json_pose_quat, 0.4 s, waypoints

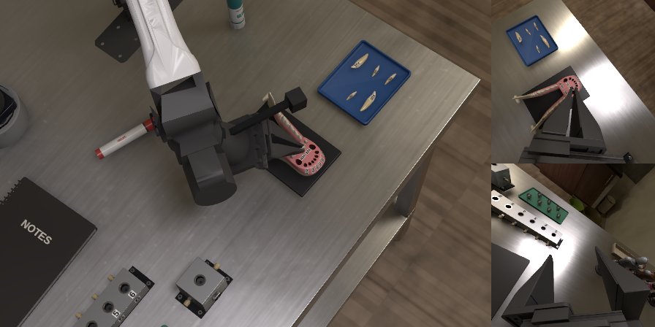R 275 -311 130, 86 8 -51, 41 -70 58, 75. L 441 221 86, 36 47 -81, 70 -70 -10, 5. Camera 749 -150 1166, -30 26 -92, 78 62 -8
{"right": {"position": [0.275, -0.311, 0.130], "rotation": [0.156, 0.793, 0.352, 0.472], "gripper": 0.075}, "left": {"position": [0.441, 0.221, 0.086], "rotation": [0.161, -0.884, -0.349, -0.266], "gripper": 0.005}}

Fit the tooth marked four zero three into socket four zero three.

{"left": {"position": [0.448, 0.212, 0.076], "rotation": [0.172, -0.877, -0.331, -0.301], "gripper": 0.004}}
